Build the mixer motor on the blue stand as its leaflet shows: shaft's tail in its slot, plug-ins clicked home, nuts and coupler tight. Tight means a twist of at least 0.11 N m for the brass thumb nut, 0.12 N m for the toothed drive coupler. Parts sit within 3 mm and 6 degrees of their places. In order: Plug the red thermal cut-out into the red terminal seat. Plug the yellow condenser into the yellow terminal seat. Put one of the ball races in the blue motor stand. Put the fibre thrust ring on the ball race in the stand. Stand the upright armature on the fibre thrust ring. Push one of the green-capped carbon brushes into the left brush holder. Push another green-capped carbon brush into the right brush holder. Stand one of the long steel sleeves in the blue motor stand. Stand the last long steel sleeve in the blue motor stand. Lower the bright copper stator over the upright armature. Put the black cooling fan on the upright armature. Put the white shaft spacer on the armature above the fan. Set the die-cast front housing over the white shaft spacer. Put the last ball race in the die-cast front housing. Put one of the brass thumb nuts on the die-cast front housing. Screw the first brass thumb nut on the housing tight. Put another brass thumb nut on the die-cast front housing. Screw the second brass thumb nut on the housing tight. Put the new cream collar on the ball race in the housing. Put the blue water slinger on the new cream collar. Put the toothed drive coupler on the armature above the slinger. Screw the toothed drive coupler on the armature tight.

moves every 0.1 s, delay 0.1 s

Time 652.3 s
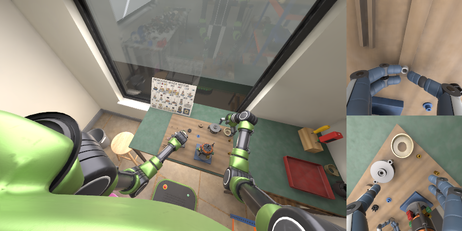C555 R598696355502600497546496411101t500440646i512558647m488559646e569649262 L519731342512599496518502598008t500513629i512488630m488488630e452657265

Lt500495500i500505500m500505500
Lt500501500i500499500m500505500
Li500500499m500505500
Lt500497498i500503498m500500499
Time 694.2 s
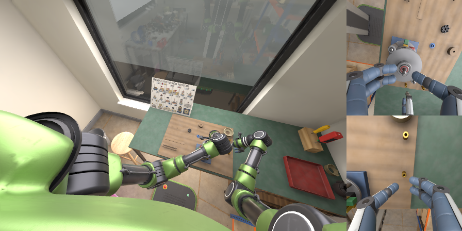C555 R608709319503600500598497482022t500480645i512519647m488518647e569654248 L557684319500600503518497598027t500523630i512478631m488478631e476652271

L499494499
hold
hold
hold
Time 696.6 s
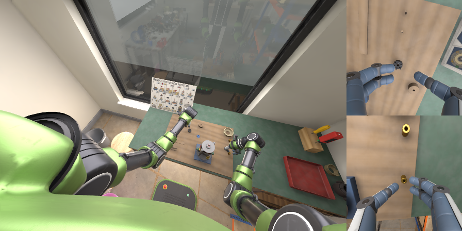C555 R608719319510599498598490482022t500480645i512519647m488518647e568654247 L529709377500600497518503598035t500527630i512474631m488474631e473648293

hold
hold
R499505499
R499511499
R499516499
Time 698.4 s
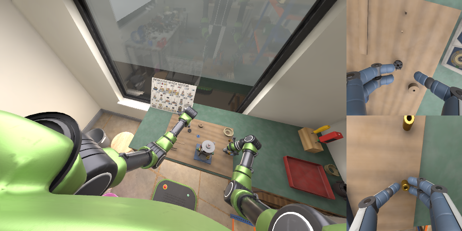C555 R608728319510599498598490482015t500483645i512515647m488515647e568654248 L529710377500600497518503598035t500527630i512474631m488474631e473648293

Rt500504500i500495500m500494500
Rt500504500i500495500m500494500
Rt500499500i500494499m500499499
Rt500501500i500499500m500498499
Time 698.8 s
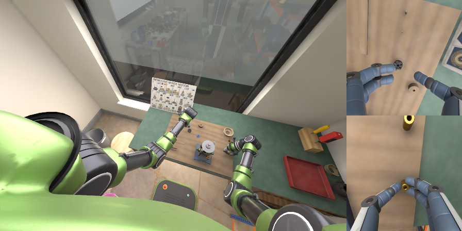C555 R608728319510599498598490482007t500486646i512511647m488510648e568654248 L529710377500600497518503598035t500527630i512474631m488474631e473648293

Rt500507497i500496498m500494497
Rt500513495i500493497m500490497
Ri500492496m500491496
hold
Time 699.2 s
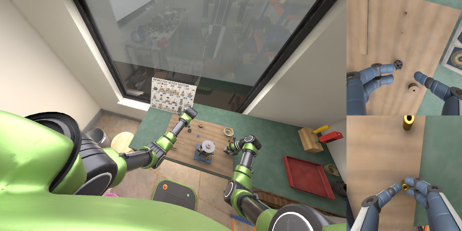C555 R608728319510599498598490482004t500488645i512509647m488509647e568654248 L529710377500600497518503598035t500527630i512474631m488474631e473648293

Ri500492496m500491496
hold
Ri500492497
hold
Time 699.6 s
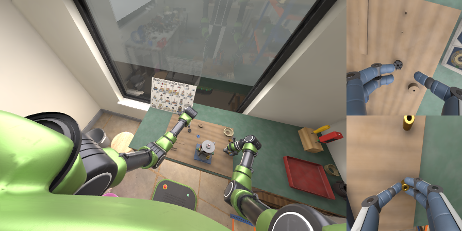C555 R608728319510599498598490482004t500488645i512509646m488508646e568654248 L529710377500600497518503598035t500527630i512474631m488474631e473648293

hold
R499495499
R498490498
R494481492
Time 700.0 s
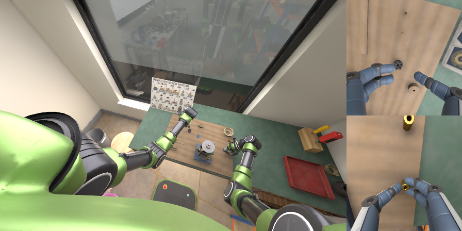C555 R608727318510599498598490482004t500488645i512509646m488508646e568654248 L529710377500600497518503598035t500527630i512474631m488474631e472648293

R488472485
R478463476501499499500
R469457470t500511495i500491496
R461454468502499498500t500512495i500490496m500490496
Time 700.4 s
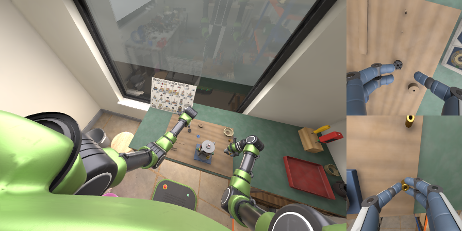C555 R603717313511599499598489483004t500488645i512509646m488508646e564655242 L529710377500600497518503598035t500527630i512474631m488474631e472648292

R457453470504499497500t500514494i500489495m500489495
R453453474505499496500i500488495m500488495
R451454479505499495500
R449455485505499496500
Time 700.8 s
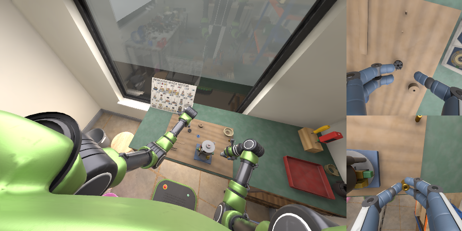C555 R589701304515599504598486483003t500489645i512509646m488508646e553657228 L529710377500600497518503598035t500527630i512474631m488474631e473648293

R448456490505499498500
R446457497504499501500
R445459503502499504500
R443463512501499505500
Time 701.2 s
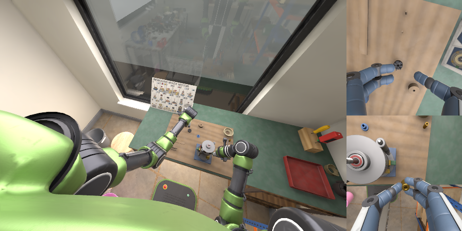C555 R571686302517598510597484483002t500489644i512509646m488507646e549657217 L529710377500600497518503598035t500527630i512474631m488474631e473648293

R443469519500499505500i500487494m500491496
R446481526497500504500
R453493528493500503500
R466505523491500502500
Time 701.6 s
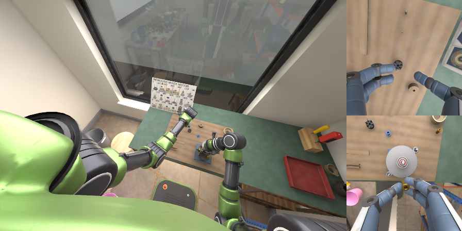C555 R552677308513599508598488484002t500489644i512509646m488507646e552657222 L529710377500600497518503598035t500527630i512474631m488474631e473648293

R480511514491500502500
R491510506
Rt500509496i500491496m500495498
hold
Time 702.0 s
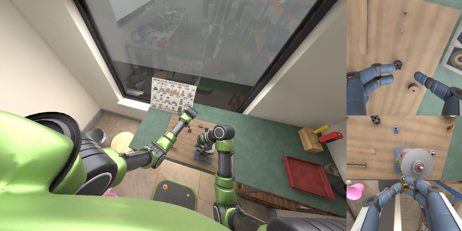C555 R546680313511599499598489485002t500489645i512509646m488507646e553657231 L529710377500600497518503598035t500527630i512474631m488474631e473648292

R500500499500500501500
hold
hold
R499499500
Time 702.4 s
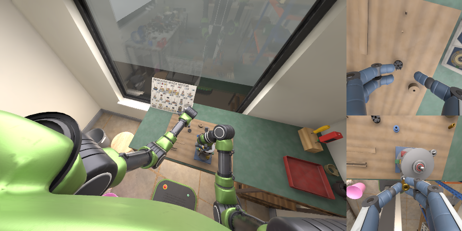C555 R546680313510599499598490485003t500489644i512510646m488507646e553657232 L529710377500600497518503598035t500527630i512474631m488474631e473648293

R499501499
R499505499
R500508498501500500500
R500509499
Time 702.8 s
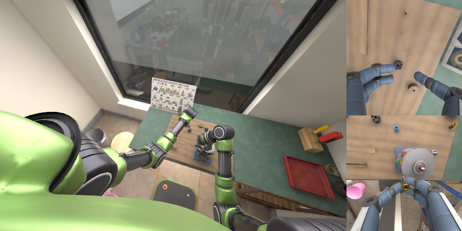C555 R545681313510599499598490485003t500489644i512510646m488507646e553657232 L529710377500600497518503598035t500527630i512474631m488474631e473648293

R500508499
R499506499
R499504499
hold
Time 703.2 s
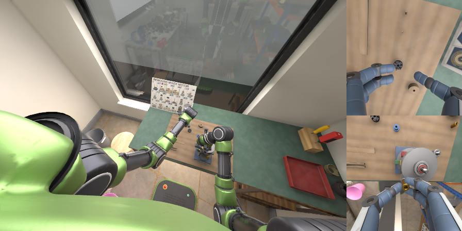C555 R546684313510599499598490485003t500489644i512510646m488507646e553657230 L529710377500600497518503598035t500527630i512474631m488474631e473648293

hold
Rt500510496i500489495m500492497
Rt500512495i500487495m500491497
Rt500513494i500486494m500490496
hold
R499500500500502500500
R499500500500510500500
R499500500500520500500
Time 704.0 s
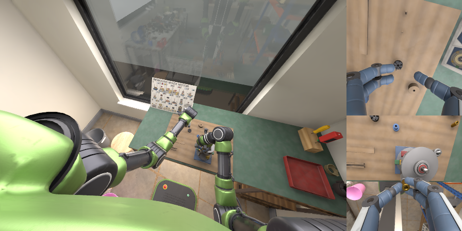C555 R546684313510599499598490484002t500489644i512509646m488507646e553657230 L529710377500600497518503598035t500527630i512474631m488474631e473648293

R500499501501531500500
R500500501501538500500
R500500501501543500500
R500500501501545500500t500510496i500488495m500492497
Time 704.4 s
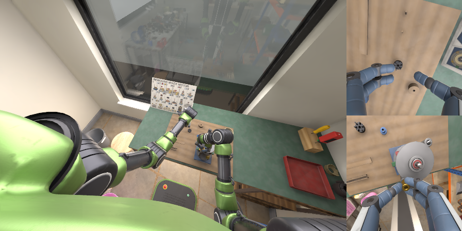C555 R546684314509599495586490449002t500489644i512509646m488507646e553657227 L529710377500600497518503598035t500527630i512474631m488474631e473648293

R500500501501545500500t500508497i500490496m500494498
R500499501501543500500t500509496i500489495m500493497
R500500501501539500500t500511495i500488494m500492496
R500500501501532500500t500512495i500487494m500490496
